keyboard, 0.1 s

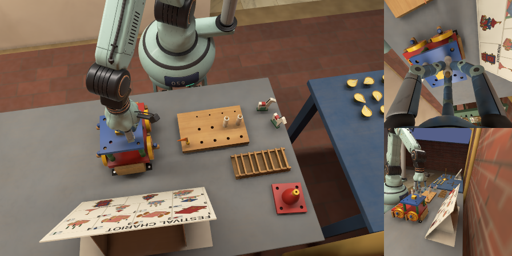R -193 751 377, -3 100 1, -66 -1 -75, 12, tips 0 -14 146, 11 7 145, -13 8 145. Base. Camera 968, -1 89 46, 100 1 0

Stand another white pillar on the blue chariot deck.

> f2 x12
